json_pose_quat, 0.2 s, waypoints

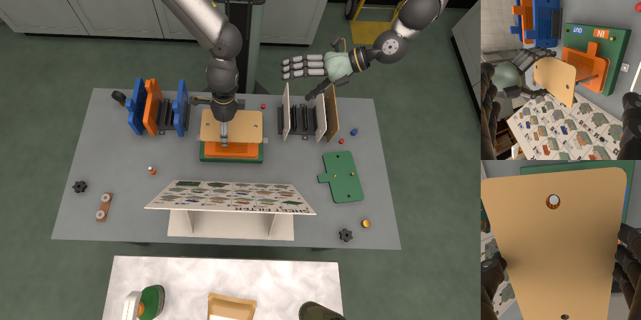R 580 -13 176, 0 1 -100, -100 -1 0, 108, tips 0 -65 146, 23 60 147, 0 60 147, -23 60 147. L 503 195 294, 1 -78 -63, 0 63 -78, 126, tips 0 76 145, 23 -74 147, 0 -74 146, -23 -74 147. Base. Camera 987 32 906, -37 1 -93, -4 100 3
{"right": {"position": [0.580, -0.013, 0.176], "rotation": [0.001, -0.712, 0.702, 0.004], "gripper": 0.108, "thumb": [0.000, -0.065, 0.146], "index": [0.023, 0.060, 0.147], "middle": [0.000, 0.060, 0.147], "ring": [-0.023, 0.060, 0.147]}, "left": {"position": [0.503, 0.195, 0.294], "rotation": [0.006, -0.003, 0.903, -0.431], "gripper": 0.126, "thumb": [0.000, 0.076, 0.145], "index": [0.023, -0.074, 0.147], "middle": [0.000, -0.074, 0.146], "ring": [-0.023, -0.074, 0.147]}, "base": [0.000, 0.000, 0.000]}

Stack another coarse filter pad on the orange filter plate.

{"right": {"position": [0.579, -0.013, 0.170], "gripper": 0.094, "thumb": [0.000, -0.044, 0.148], "index": [0.023, 0.050, 0.148], "middle": [0.000, 0.049, 0.148], "ring": [-0.023, 0.049, 0.148]}, "left": {"index": [0.023, -0.074, 0.146]}}
